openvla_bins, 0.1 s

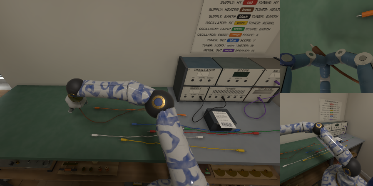R -356 68 702, -43 35 83, 58 81 -4, 0, tips 0 -8 131, 8 1 134, -8 2 134. Base. Head 1 39. Camera 620, 0 -78 -63

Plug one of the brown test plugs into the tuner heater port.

146 121 125 128 132 133 22 128 128 128 127 128 127 128 128 128 128 128 128 128 128
